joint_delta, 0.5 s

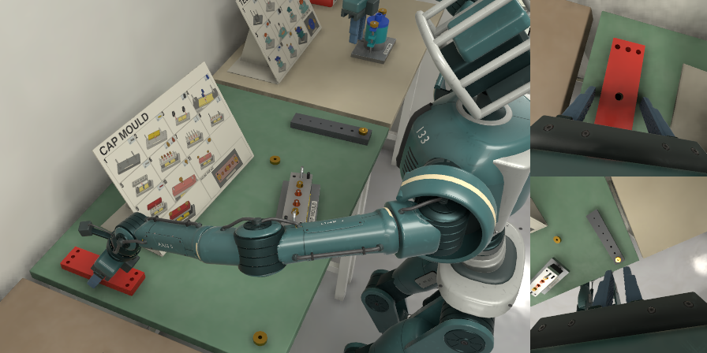R joints 131 72 -104 104 -71 111 -134, 380 -380 302, 0 0 -100, -22 -98 0, 18. L joints 86 33 -116 43 103 -37 11, 711 370 19, 53 0 -85, 0 -100 0, 76. Torso joints 399. Base. Camera 61 967 1046, 29 -68 -68, -92 -40 1

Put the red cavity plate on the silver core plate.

L499500501500499500500470 B500500500
